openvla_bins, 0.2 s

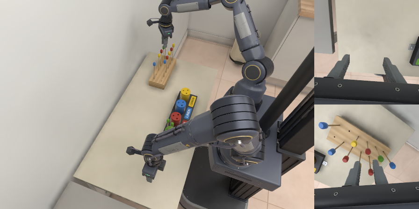R 42 -353 1260, -2 60 80, -27 -77 57, 25. L -16 272 889, -2 59 80, 35 -75 56, 70. Base. Camera 1023, 2 -60 -80

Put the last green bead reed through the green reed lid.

128 122 158 128 122 121 58 128 128 128 128 128 128 162 128 128 128
